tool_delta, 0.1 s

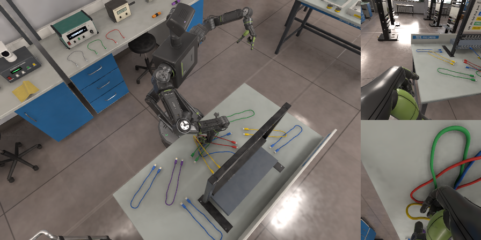R 40 1277 583, -97 18 -17, 21 95 -24, 10, tips 17 26 106, 18 60 107, 7 43 74, -10 40 66, -21 39 60. L 411 1034 1203, -42 77 -48, -75 0 66, 72, tips 15 12 123, 16 -105 124, 6 -44 75, -10 -40 67, -21 -39 60. Base. Camera 1322, -5 87 49, 100 6 0

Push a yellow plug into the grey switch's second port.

R502506489503500498514t500500500i498526500m500500500r500500500l501500499 L500498501500500500501t500500500i500500500m500500500r500500500l501501501 B500500500
